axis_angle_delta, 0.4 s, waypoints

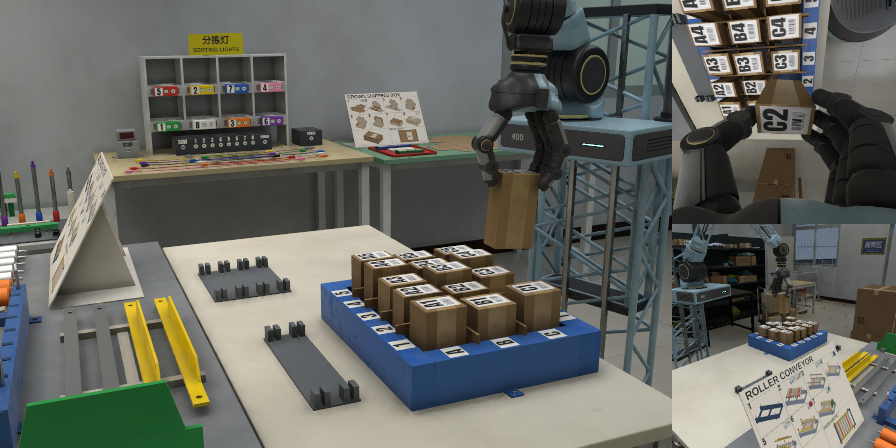R 579 257 320, 7 -3 -100, -92 39 -8, 69, tips 0 -46 176, 30 44 178, 0 46 178, -30 38 177. Camera 1575 1032 548, -59 -77 -25, -79 61 -2

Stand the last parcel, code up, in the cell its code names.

position: 0.2 1.0 -2.1; rotation: 0.02 -0.09 1.00 5.6; gripper: 5.4; thumb: 0.0 0.7 -0.1; index: 0.0 -0.6 -0.1; middle: 0.0 -0.9 -0.1; ring: 0.0 0.0 0.0
